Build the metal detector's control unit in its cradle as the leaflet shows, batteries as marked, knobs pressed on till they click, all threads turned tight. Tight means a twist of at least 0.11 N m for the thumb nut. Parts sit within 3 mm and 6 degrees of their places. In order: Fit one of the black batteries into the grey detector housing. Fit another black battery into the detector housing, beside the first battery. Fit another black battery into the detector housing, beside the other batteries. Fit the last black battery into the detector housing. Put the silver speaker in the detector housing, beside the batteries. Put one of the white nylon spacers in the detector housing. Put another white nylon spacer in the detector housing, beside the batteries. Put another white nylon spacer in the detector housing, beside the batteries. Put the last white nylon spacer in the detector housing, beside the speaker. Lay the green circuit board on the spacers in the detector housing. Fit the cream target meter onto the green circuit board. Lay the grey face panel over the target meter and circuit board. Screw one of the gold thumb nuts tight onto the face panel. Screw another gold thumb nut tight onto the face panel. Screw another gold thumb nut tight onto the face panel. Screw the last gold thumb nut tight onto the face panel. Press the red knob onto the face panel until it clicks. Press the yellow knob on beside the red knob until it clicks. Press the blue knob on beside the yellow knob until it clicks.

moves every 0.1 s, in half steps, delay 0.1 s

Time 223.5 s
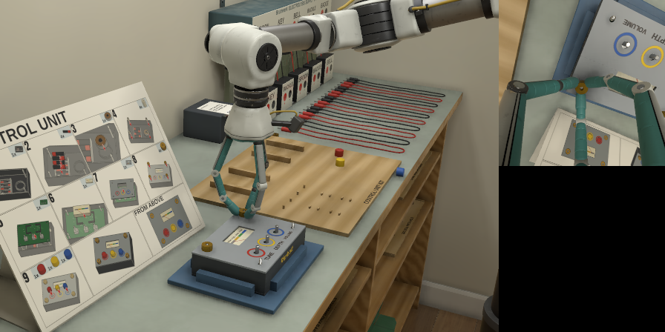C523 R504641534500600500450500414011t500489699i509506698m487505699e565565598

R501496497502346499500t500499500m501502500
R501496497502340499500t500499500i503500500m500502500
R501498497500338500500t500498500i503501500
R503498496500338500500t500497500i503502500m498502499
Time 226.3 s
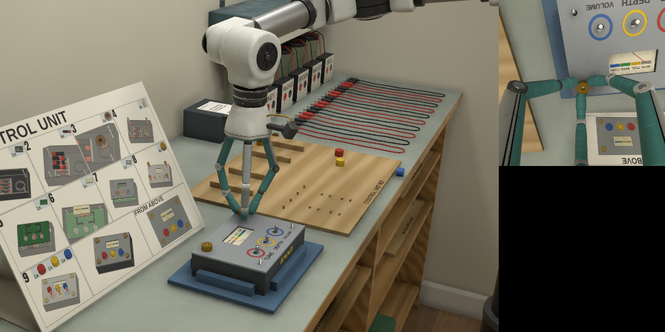C523 R503640534500600500413500451015t500488700i512508700m486507700e561549599

Rt500506497i491494496m511494496
R501498497500526500500t500512495i483490493m519490493
R503498496500574500500t500516494i479489491m523488490
R504498498500618500500t500510496i486494495m516491494
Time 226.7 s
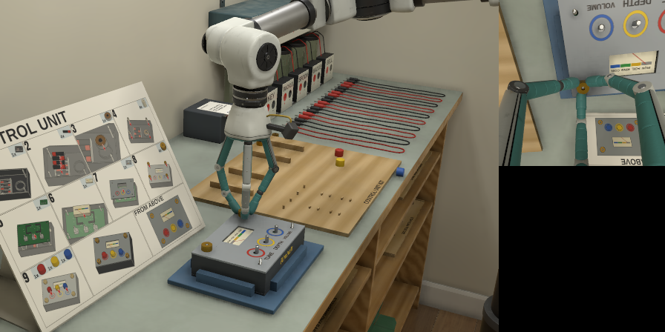C523 R503640534500600501412500452012t500490699i511506699m487507699e561549599

R501498497500646500500m515490494
R502498499500656500500t500509497m515489494
R502498499501660502500i485495495
R502498499501662502500t500510497i483494494m515488493e506520504
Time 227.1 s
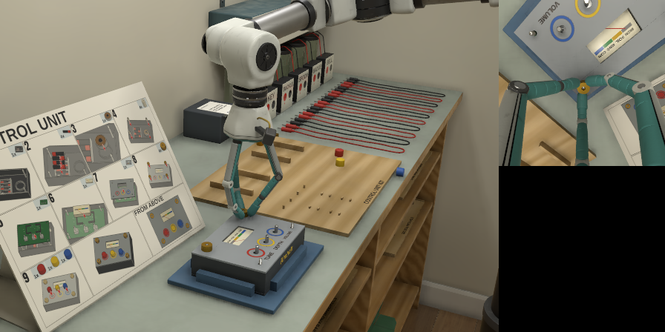C523 R503640534500600500402500521011t500491698i511505699m488508699e561550599

R502498499500662500500i483495494
R502498499500662500500t500512496i481494493m517487493
R502498499500662500500t500514495i479493492m519486492
R504498498502662499500t500515494i477492491m519486491
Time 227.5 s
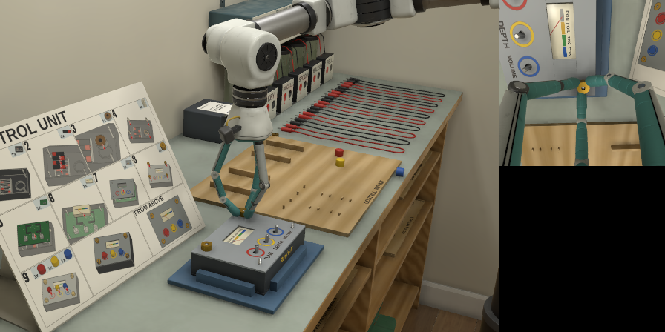C523 R503640534500600500455500589011t500490699i511506699m488507699e562553600

R504498500502662499500
R506498499502660499500i478493491
R506498499500660500500
R506498499500660500500
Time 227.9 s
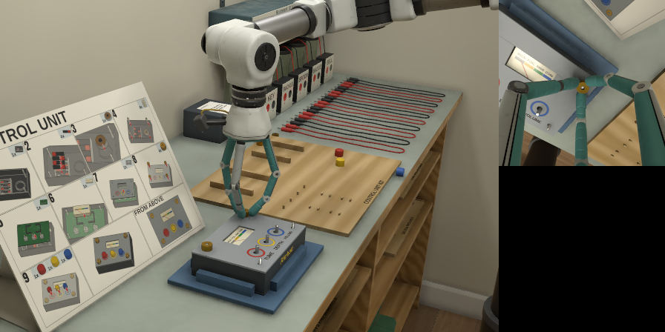C523 R503640534500600500542500591011t500490699i511505699m488506699e562555599

R505496497500662500500
R505496497502662499500
R506498495502662499500
R506498495502660499500i479494492
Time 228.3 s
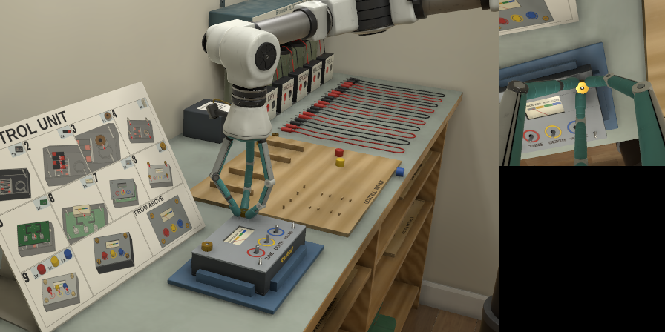C523 R503641535500600500599500513011t500489699i510505699m487505699e563558600

R505496493500660500500
R505496493500660500500
R504496494500662500500
R503498492500662500500
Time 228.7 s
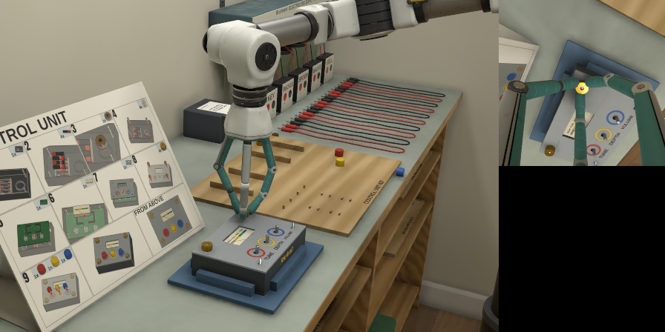C523 R503640535500600500580500440011t500489699i510506699m487504699e564560600

R503496492500662500500
R501496493500660500500i481492492m522489491
R502496495500660500500t500513495i485494494m519490492
R500498496502634499500t500515495i483492493m521489491
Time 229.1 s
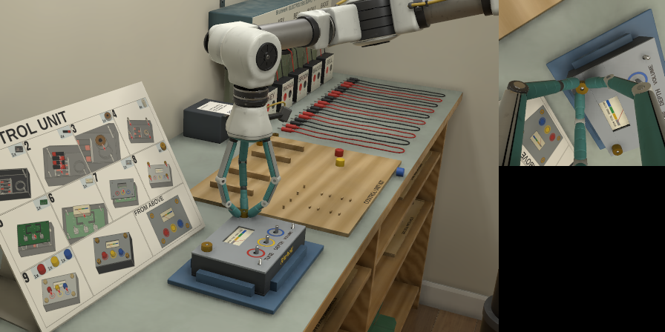C523 R504640534500600500503500400011t500490698i509506699m486505699e565563599

R500498496502588499500t500510497i487495496m515492494
hold
Rm515491494
R501498497i486495495
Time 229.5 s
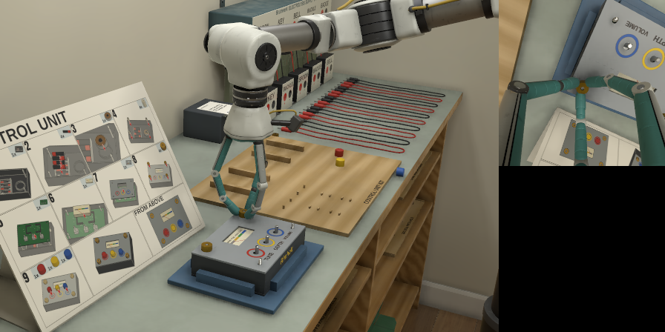C523 R503640534500600500446500416012t500489699i510506699m487505699e565566598

hold
hold
R501496497500452500500t500508497i490496496m512493496
R501496497500404500500t500503499i496499499m504498499
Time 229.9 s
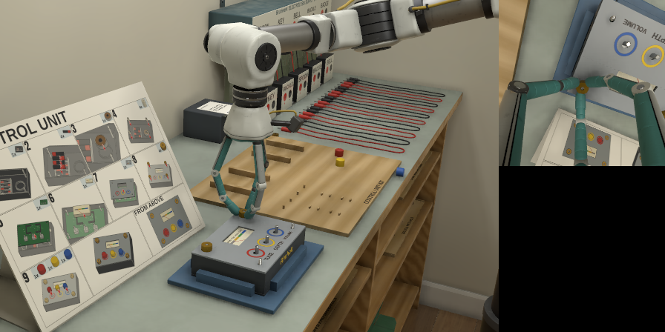C523 R504640534500600500445500416012t500490699i510506699m487505699e565566598

R501496497500364500500t500499500i501500500m500501500
R501496497500350500500t500499500i502500500m500502500
R501496497500344500500t500499500i502500500m499502500
R501498497500344500500t500499500i502501500m499502500
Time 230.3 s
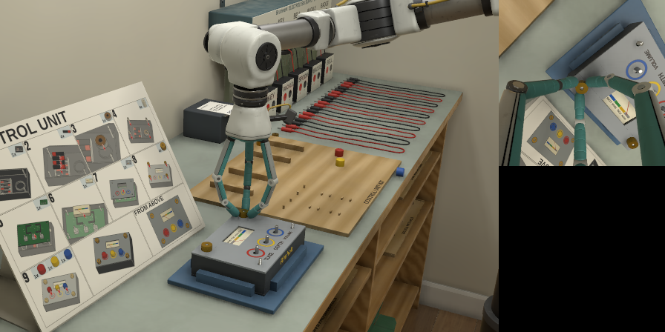C523 R503640534500600500503500400015t500487699i511507699m484505700e564563599

R501498497500342500500t500496500i504502500m497503500
R501498497500344500500t500495500i504502500m499502500
R501498497500342500500t500495500
R503500496500344500500t500498500m501501500
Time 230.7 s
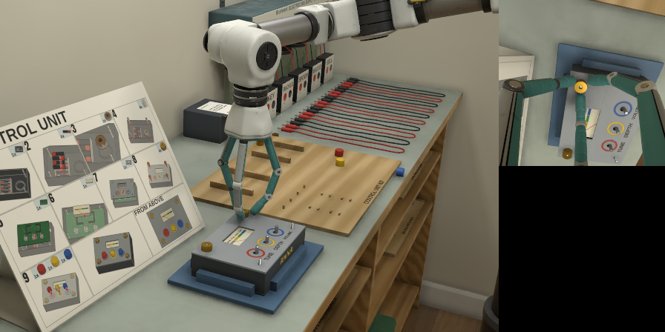C523 R503640534500600500579500438023t500483699i515509699m482508700e563559599

R501498497500342500500
R501498497500342500500
R501498497500342500500
R502500499500344500500
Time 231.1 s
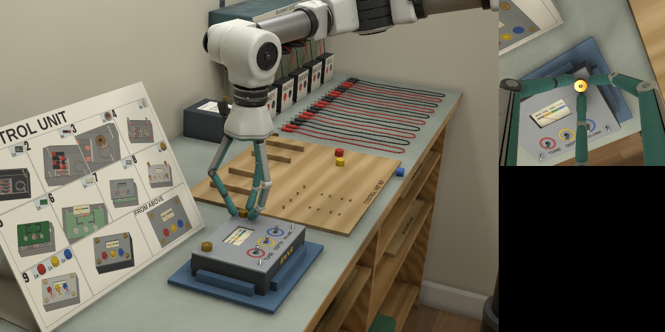C523 R503640534500600500598500520025t500481699i516509699m483509700e563556599

R501498497500344500500
R501498497500344500500
R501498497500342500500
R501498497500342500500
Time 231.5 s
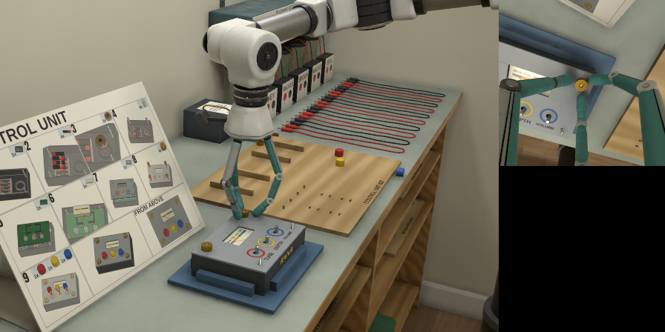C523 R503640534500600500548500588025t500481699i516509699m483509700e562554600

R501498497500342500500
R502498499500344500500
R501498497500344500500
R501498497500344500500
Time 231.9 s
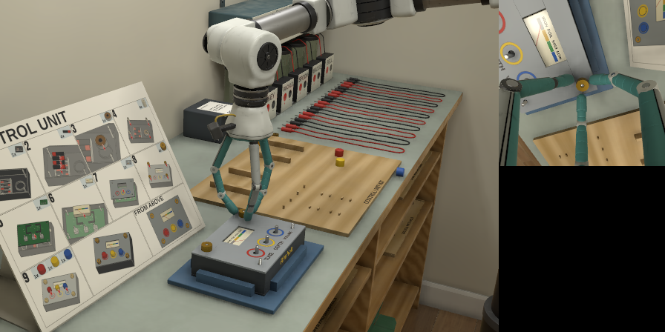C523 R503640534500600500463500593025t500481699i516509699m483509700e562552600

R501500497500342500500
R501500497502342499500t500502500i498498500m504498500
R501498497500342500500t500505500i496497500m505497500
R501498497500358500500m505498500
